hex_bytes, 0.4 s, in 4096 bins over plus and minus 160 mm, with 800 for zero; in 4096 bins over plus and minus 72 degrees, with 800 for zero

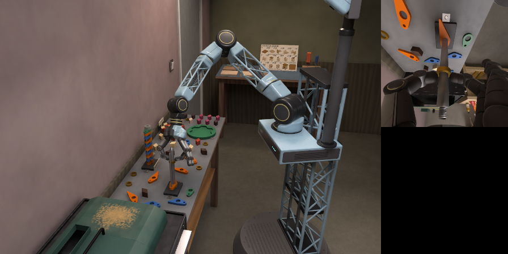R -109 839 1383, -11 87 -48, 97 0 -24, 24, tips 0 -26 158, 30 95 176, 0 21 160, -30 95 176. Base. Camera 1017, -1 43 90, 100 2 0

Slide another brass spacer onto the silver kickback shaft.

969800A6A8017A87FFF16800800800800800800800800800800800800800800800
